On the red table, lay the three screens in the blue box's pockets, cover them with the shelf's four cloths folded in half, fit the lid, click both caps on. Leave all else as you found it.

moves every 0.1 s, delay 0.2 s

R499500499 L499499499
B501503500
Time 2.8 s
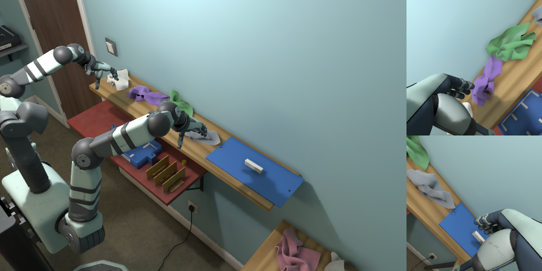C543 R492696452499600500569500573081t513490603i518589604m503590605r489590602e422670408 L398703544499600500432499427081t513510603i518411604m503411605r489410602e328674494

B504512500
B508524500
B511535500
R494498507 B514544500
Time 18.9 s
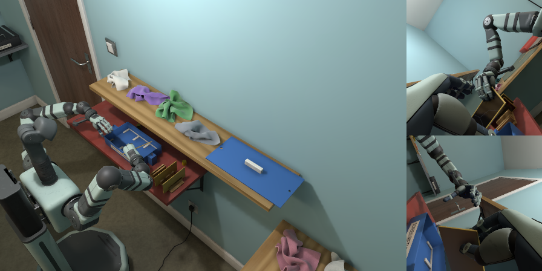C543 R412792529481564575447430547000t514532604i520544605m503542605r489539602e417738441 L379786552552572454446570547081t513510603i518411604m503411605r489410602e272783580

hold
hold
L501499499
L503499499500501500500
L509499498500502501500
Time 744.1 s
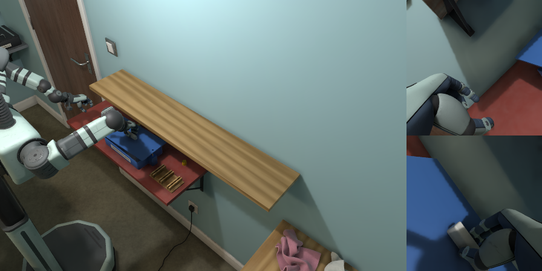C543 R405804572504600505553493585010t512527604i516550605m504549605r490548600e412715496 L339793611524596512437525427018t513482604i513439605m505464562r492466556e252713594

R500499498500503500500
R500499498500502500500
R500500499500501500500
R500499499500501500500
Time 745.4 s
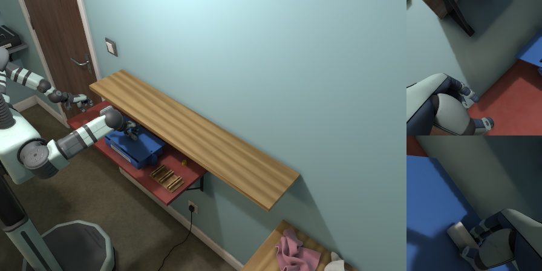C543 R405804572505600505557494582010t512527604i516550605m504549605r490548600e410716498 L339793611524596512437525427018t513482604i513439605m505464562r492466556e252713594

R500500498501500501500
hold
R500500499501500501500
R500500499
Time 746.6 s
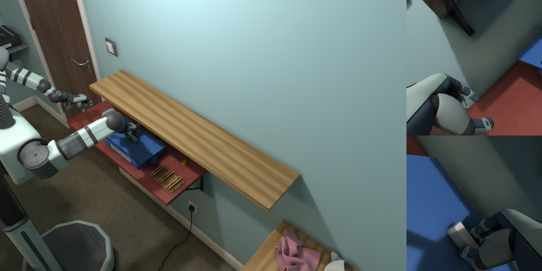C543 R405807572502600506557494582010t512527604i516550605m504549605r490548600e411718497 L339793611524596512437525427018t513482604i513439605m505464562r492466556e252713594

R500501498
hold
R500500499
Rm500494498
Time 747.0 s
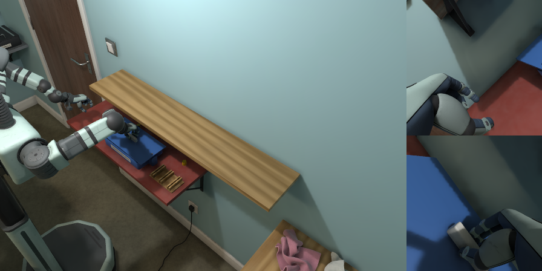C543 R406808572502600506557494582010t512527604i516550605m504549605r490548600e411719497 L339793611524596512437525427018t513482604i513439605m505464562r492466556e252713594

hold
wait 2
R500500498
R500501498
R500502498
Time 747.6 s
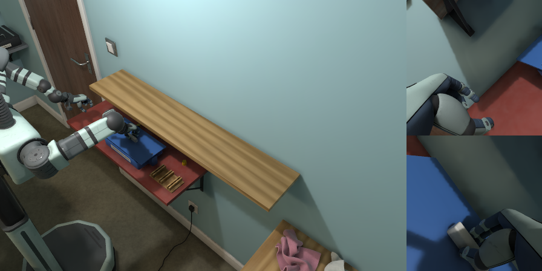C543 R406808572502600506557494582010t512527604i516550605m503549605r490548600e411719497 L339793611524596512437525427018t513482604i513439605m505464562r492466556e252713594

R500502499
R499501499
R499501499
R500501498
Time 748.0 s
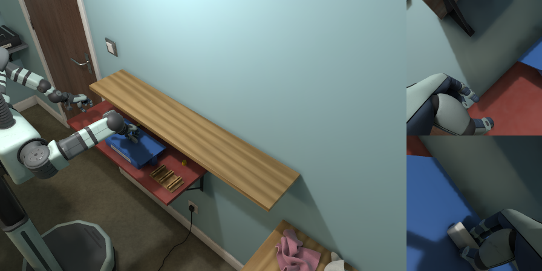C543 R406810572502600506557494582010t512527604i516550605m503549605r490548600e411720497 L339793611524596512437525427018t513482604i513439605m505464562r492466556e252713594

R500501499
hold
R499500499
R499501498
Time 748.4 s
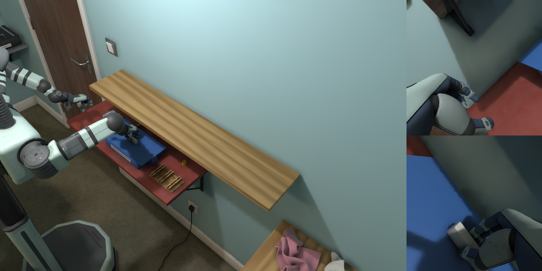C543 R406811572502600506557494582010t512527604i516550605m503549605r490548600e411720498 L339793611524596512437525427018t513482604i513439605m505464562r492466556e252713594

hold
hold
R499502498
R500499499
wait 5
Rt500516495i501489496m500497499r500498499
Rt501500500i500499500m500499500r500499500
Rt500499500i500501500m500501500r500501500
R499500498
Ri500501500m500502500r500502500
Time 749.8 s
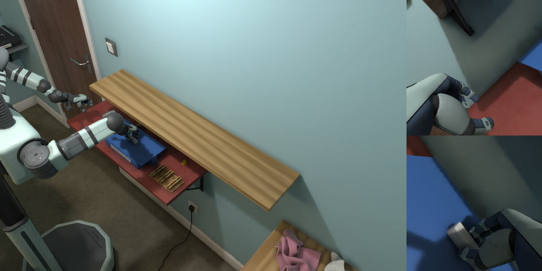C543 R406810572502600506557494582012t513525605i516551606m503549606r489548600e411720498 L339793611524596512437525427018t513482604i513439605m505464562r492466556e252713594

Rt500500499i500501500
Rt500496500i499505500m500506500r500505500
Rt500492500i500509499m500508500r500510501
Rt500491500i501511499m500510499r500513502
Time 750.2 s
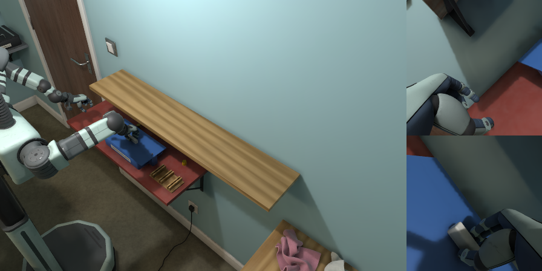C543 R405811572502600506557494582015t512524604i516553606m503552606r489550600e411720498 L339793611524596512437525427018t513482604i513439605m505464562r492466556e252713594

Rt500493500m500509500r500511501
Rr500506501
Ri501501500r500502500
hold
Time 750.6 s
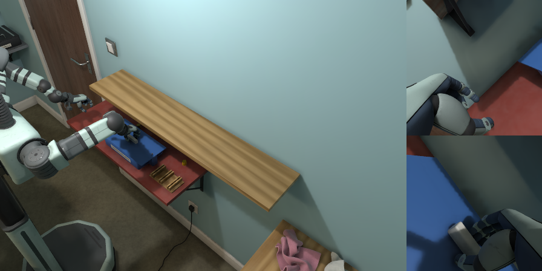C543 R405811572502600506557494582035t512516604i517564605m503563605r489564602e411720498 L339793611524596512437525427018t513482604i513439605m505464562r492466556e252713594

hold
hold
hold
R500498499
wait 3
R500498498
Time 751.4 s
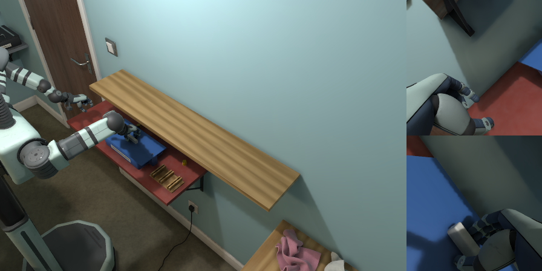C543 R405810572502600506557494582037t512514604i517564605m503564606r489564602e411720498 L339793611524596512437525427018t513482604i513439605m505464562r492466556e252713594

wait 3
R500499499
R500498499
R500496498
R501494498501500499500
R502491497
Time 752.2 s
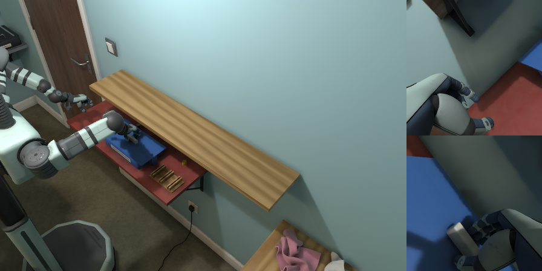C543 R405810572502600506557494582037t512514604i517564605m503564606r489564602e411720498 L339793611524596512437525427018t513482604i513439605m505464562r492466556e252713594

R503488495501500498500
R505487494
R509488492501501498500
R514491487
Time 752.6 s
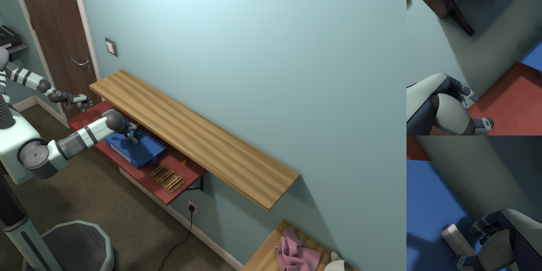C543 R406806571504600508557492582037t512514604i517564605m503564606r489564602e412717496 L339793611524596512437525427018t513482604i513439605m505464562r492466556e252713594

R520493482
R524496478501500499500
R528497475501501499500
R530498474e514501471
